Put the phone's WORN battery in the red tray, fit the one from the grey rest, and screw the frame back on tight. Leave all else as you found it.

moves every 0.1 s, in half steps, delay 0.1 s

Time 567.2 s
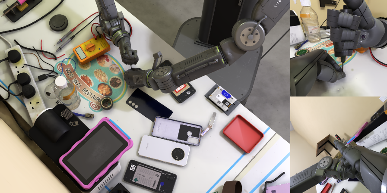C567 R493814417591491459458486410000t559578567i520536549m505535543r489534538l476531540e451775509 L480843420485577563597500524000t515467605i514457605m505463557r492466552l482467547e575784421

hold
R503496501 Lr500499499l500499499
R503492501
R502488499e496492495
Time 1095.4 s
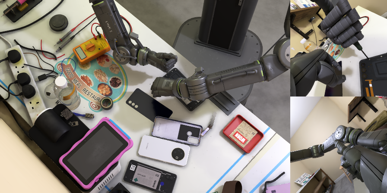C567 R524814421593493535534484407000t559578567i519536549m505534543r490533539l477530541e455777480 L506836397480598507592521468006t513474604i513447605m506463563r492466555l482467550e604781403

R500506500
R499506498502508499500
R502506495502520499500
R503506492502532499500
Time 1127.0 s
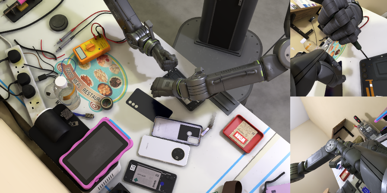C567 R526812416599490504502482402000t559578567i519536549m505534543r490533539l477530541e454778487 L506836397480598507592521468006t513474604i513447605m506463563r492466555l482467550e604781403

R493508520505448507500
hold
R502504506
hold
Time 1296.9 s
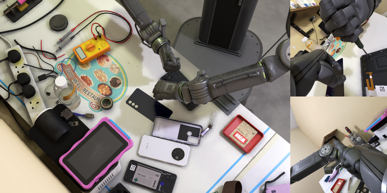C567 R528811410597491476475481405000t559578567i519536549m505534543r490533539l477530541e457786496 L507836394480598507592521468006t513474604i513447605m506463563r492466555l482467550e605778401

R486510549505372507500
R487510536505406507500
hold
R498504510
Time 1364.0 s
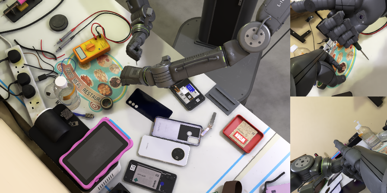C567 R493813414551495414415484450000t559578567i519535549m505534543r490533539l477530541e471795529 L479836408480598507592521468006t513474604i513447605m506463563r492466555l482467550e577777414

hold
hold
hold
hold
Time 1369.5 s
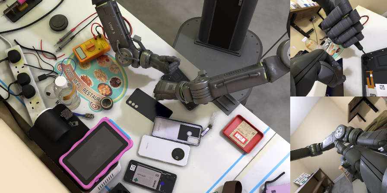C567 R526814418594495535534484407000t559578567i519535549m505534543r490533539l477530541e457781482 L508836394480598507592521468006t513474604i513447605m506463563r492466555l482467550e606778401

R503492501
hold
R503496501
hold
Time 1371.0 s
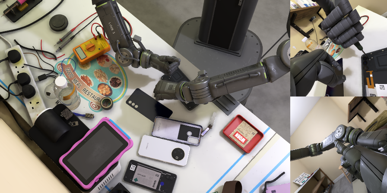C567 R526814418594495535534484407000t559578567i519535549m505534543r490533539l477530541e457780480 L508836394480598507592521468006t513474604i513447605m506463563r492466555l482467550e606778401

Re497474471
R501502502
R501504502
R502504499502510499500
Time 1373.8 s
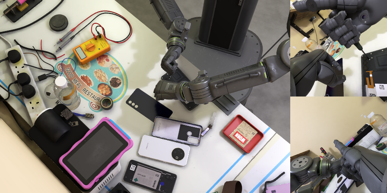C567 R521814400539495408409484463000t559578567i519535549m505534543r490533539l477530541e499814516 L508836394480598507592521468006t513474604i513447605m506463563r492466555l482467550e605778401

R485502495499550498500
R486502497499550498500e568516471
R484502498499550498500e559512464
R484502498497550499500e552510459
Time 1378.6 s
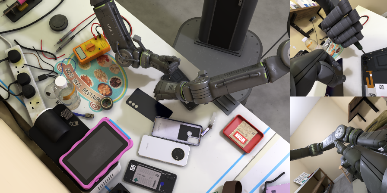C567 R526814418594495535534484407000t559578567i519535549m505534544r490533539l477530541e456776477 L508836394480598507592521468006t513474604i513447605m506463563r492466555l482467550e606778401

R502506495502520499500
R503506492502530499500
R504506490501538497500
R504506488501544497500
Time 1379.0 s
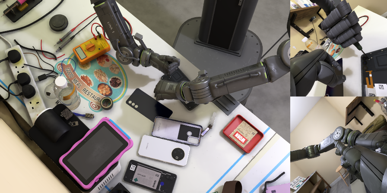C567 R527814416597496524523484404000t559578567i519536549m505534544r490533539l477530541e455777482 L508836394480598507592521468006t513474604i513447605m506463563r492466555l482467550e606778401

R503506486501548497500
R503506486502548499500
R502506484502548499500
R500504485501548497500
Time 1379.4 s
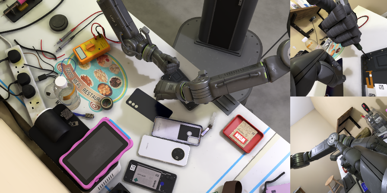C567 R528814413600496497496483402000t559578567i519536549m505534544r490533539l477530541e455782491 L508836394480598507592521468006t513474604i513447605m506463563r492466555l482467550e606778401

R500504485501548497500
R498504486501548497500
R498504486501550497500e538552554
R496504486499550498500e547558554
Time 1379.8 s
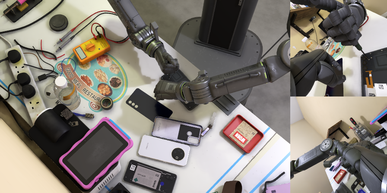C567 R527814409595496469469483406000t559578567i519536549m505534544r490533539l477530541e459789500 L508836394480598507592521468006t513474604i513447605m506463563r492466555l482467550e606778401

R496504486499548498500
R495504487499548498500
R495504487501548497500
R493504488499550498500
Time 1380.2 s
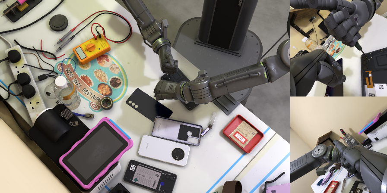C567 R526814405583495444444483419000t559578567i519536549m505534544r490533539l477530541e469799509 L508836394480598507592521468006t513474604i513447605m506463563r492466555l482467550e606778401

R491504489499550498500
R492504490499550498500
R490504491501550497500
R488504492501550497500
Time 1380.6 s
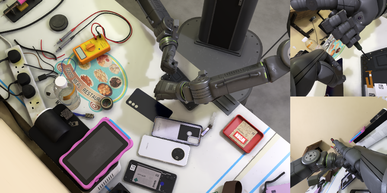C567 R524814403564495423423483438000t559578567i519535549m505534544r490533539l477530541e485809516 L508836394480598507592521468006t513474604i513447605m506463563r492466555l482467550e606778401

R488504492499550498500
R488504492499550498500
R486504493499550498500
R487504495499550498500e581522486
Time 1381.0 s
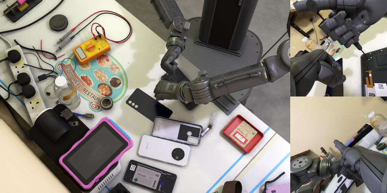C567 R521814400539495408409483462000t559578567i519535549m505534544r490533539l477530541e500815517 L508836394480598507592521468006t513474604i513447605m506463563r492466555l482467550e606778401

R487504495499550498500e573518478
R486504497499548498500e556514468
R486504497499548498500e552512463
R485504500499548498500e555510462
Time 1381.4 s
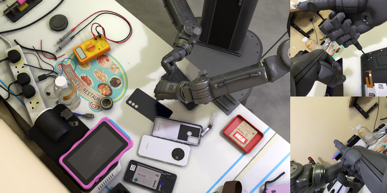C567 R517814399511495401402484489000t559578567i519535549m505534544r490533539l477530541e511818513 L508836394480598507592521468006t513474604i513447605m506463563r492466555l482467550e606778401

R485504500499550498500e564508460
R486504502499550498500
R486504502500548500500
R486504504500544500500
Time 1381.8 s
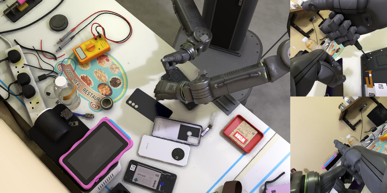C567 R514814398483495402403484518000t559578567i519535549m505534544r490533539l477530541e522819506 L508836394480598507592521468006t513474604i513447605m506463563r492466555l482467550e606778401

R489504505497536499500e535498459
R493500503497524499500e515498470
R496494502
R498490501
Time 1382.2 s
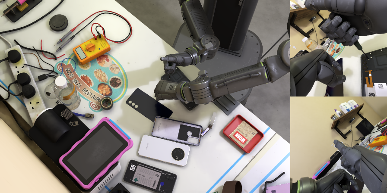C567 R511814399465495407408483536000t559578567i519535549m505534544r490533539l477530541e526818501 L508836394480598507592521468006t513474604i513447605m506463563r492466555l482467550e606778401

R499488503
hold
hold
hold
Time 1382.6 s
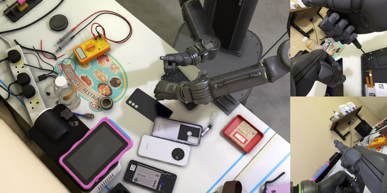C567 R511813399464495407408484537000t559578567i519535549m505534543r490533539l477530541e526818501 L508836394480598507592521468006t513474604i513447605m506463563r492466555l482467550e606778401

hold
R513496501500458500500
R529494501500416500500e376496567
R541496509500384500500e318480578
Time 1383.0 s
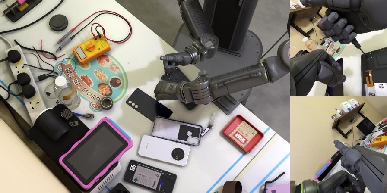C567 R513812398482495402403484518000t559578567i519535549m505534543r490533539l477530541e519819506 L509836394480598507592521468006t513474604i513447605m506463563r492466555l482467550e606778401

R544498516500372500500
R542498523500368500500
R540498529498368501500
R535500537501368502500e293376452
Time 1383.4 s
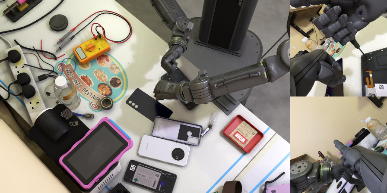C567 R523811401554493416417483447000t559578567i519535549m505534543r490533539l477530541e484809513 L508836394480598507592521468006t513474604i513447605m506463563r492466555l482467550e606778401

R526504541503368503500
R508508544504370505500
R496510547504370505500
R489510550504368505500
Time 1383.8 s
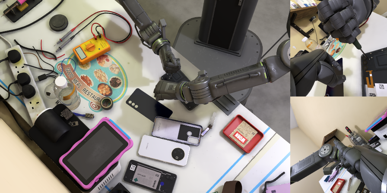C567 R528811409597492476475481405000t559578567i519535549m505534543r490533539l477530541e457786495 L508836394480598507592521468006t513474604i513447605m506463563r492466555l482467550e606778401

R486510549505372507500
R487510536506408508500
R491508521505448507500
hold
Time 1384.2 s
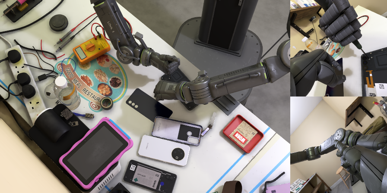C567 R526813417594494532531484406000t559578567i519535549m505534543r490533539l477530541e455776478 L508836394480598507592521468006t513474604i513447605m506463563r492466555l482467550e606778401

R502502504
R503504501
hold
R503502501
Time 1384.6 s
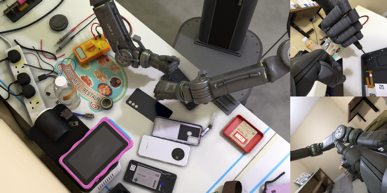C567 R526814418593495535534484407000t559578567i519535549m505534543r490533539l477530541e456776477 L508836394480598507592521468006t513474604i513447605m506463563r492466555l482467550e606778401

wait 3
R500502500
hold
R500504500
R500506500500502500500
R501506497500510500500
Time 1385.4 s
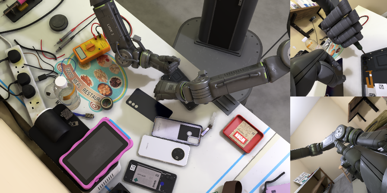C567 R526814418593495535534484407000t559578567i519536549m505534544r490533539l477530541e456776477 L508836394480598507592521468006t513474604i513447605m506463563r492466555l482467550e606778401

R502506495500520500500
R503506492501530497500
R504506490501538497500
R505506487501544497500
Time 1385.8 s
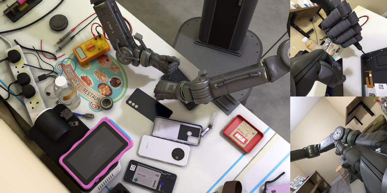C567 R527814416597496524523483404000t559578567i519536549m505534544r490533539l477530541e455777481 L508836394480598507592521468006t513474604i513447605m506463563r492466555l482467550e606778401

R505506485501548497500
R503504486501548497500
R503506486501548497500
R500506485501548497500
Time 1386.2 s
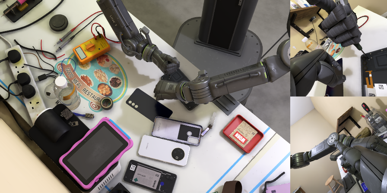C567 R528814413600496497496483401000t559578567i519536549m505534544r490533539l477530541e455781490 L508836394480598507592521468006t513474604i513447605m506463563r492466555l482467550e606778401

R500506485501548497500
R498504486499548498500
R498504486499548498500e534550551
R496504486499548498500
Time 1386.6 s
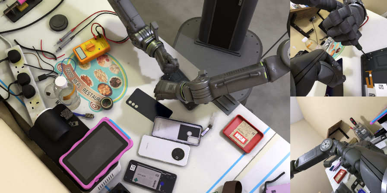C567 R527814409595496469469483406000t559578567i519536549m505534544r490533539l477530541e459789500 L508836394480598507592521468006t513474604i513447605m506463563r492466555l482467550e606778401

R496504486501548497500
R495504487501548497500
R495506487499548498500
R493504488499550498500
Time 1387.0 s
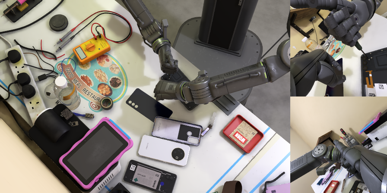C567 R526814406583496445445484418000t559578567i519536549m505534544r490533539l477530541e468798509 L508836394480598507592521468006t513474604i513447605m506463563r492466555l482467550e606778401

R491504489499550498500
R491504489499550498500
R489506489499550498500e582546520
R490506491499550498500
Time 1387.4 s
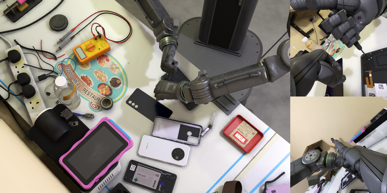C567 R524814403564496423424483437000t559578567i519536549m505534544r490533539l477530541e483808515 L508836394480598507592521468006t513474604i513447605m506463563r492466555l482467550e606778401

R488506492499550498500
R486504493499550498500
R486504493499550498500
R484504494499550498500
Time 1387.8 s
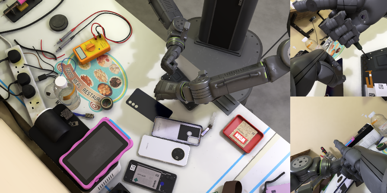C567 R521814400539496408409483462000t559578567i519536549m505534544r490533539l477530541e497814515 L508836394480598507592521468006t513474604i513447605m506463563r492466555l482467550e606778401

R485504495499550498500
R486504497499550498500
R484504498499548498500e573516472
R485506500499548498500e560512462
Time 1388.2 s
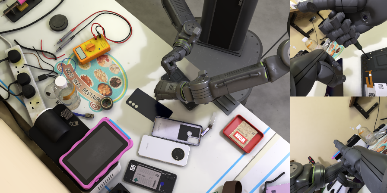C567 R517814399511496401402483489000t559578567i519536549m505534544r490533539l477530541e510817512 L508836394480598507592521468006t513474604i513447605m506463563r492466555l482467550e606778401

R483504501497550499500e557508459
R486504502498550501500
R486504502497548499500
R486504504499544498500
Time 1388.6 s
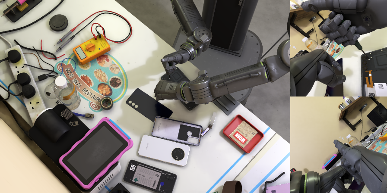C567 R514814398483496402403483517000t559578567i519536549m505534544r490533539l477530541e520819505 L508836394480598507592521468006t513474604i513447605m506463563r492466555l482467550e606778401

R488504503497536499500
R493500503498524501500
R496496502
R496492502
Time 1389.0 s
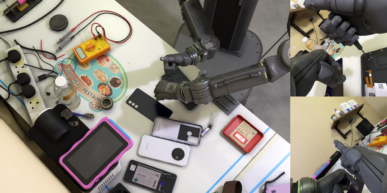C567 R511814399465496407408483536000t559578567i519535549m505534544r490533539l477530541e526818501 L508836394480598507592521468006t513474604i513447605m506463563r492466555l482467550e606778401

R499488503
R499490503
hold
hold
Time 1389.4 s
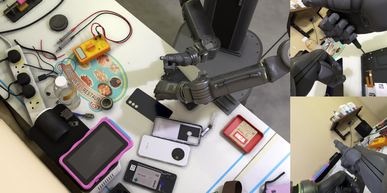C567 R511813399464495407408483537000t559578567i519535549m505534543r490533539l477530541e527818501 L508836394480598507592521468006t513474604i513447605m506463563r492466555l482467550e606778401

hold
R513498501500458500500
R529496501500416500500e372496567
R541496509500384500500e316480579
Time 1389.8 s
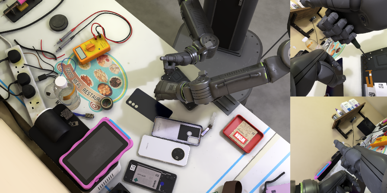C567 R513812398482495402403483518000t559578567i519535549m505534543r490533539l477530541e519819506 L509836394480598507592521468006t513474604i513447605m506463563r492466555l482467550e606778401

R544496516500372500500e292456561
R543498525500368500500e287430535
R541498531500368500500e289404499
R535500537500368500500e293376452
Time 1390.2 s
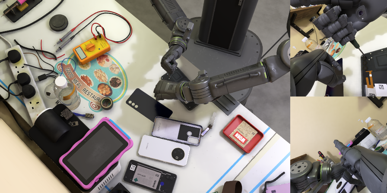C567 R523811401555493416417483447000t559578567i519535549m505534543r490533539l477530541e484809513 L508836394480598507592521468006t513474604i513447605m506463563r492466555l482467550e606778401

R525504539503370501500
R510508544503370503500
R498508546504370505500
R489508550505368507500
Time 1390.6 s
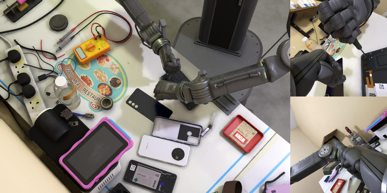C567 R529811409597492476475481405000t559578567i519535549m505534543r490533539l477530541e457786495 L508836394480598507592521468006t513474604i513447605m506463563r492466555l482467550e606778401

R486510549506372508500
R487510536506406508500
R491508521
R497504508
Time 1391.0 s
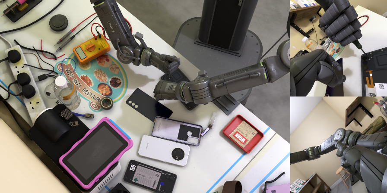C567 R526813417594494532531484406000t559578567i519535549m505534543r490533539l477530541e455776478 L508836394480598507592521468006t513474604i513447605m506463563r492466555l482467550e606778401

R500504504
hold
R503504501
hold
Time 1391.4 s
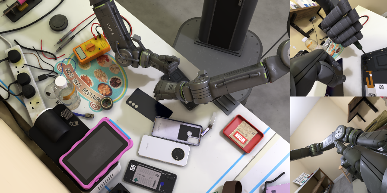C567 R526814418594495535534484407000t559578567i519535549m505534543r490533539l477530541e456776477 L508836394480598507592521468006t513474604i513447605m506463563r492466555l482467550e606778401

hold
hold
R501496502
R501492502
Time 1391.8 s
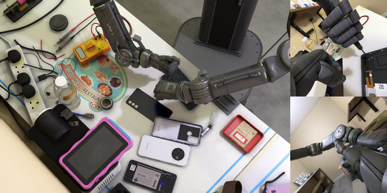C567 R526814418594495535534484407000t559578567i519535549m505534543r490533539l477530541e456776477 L508836394480598507592521468006t513474604i513447605m506463563r492466555l482467550e606778401

hold
R503492501
hold
hold
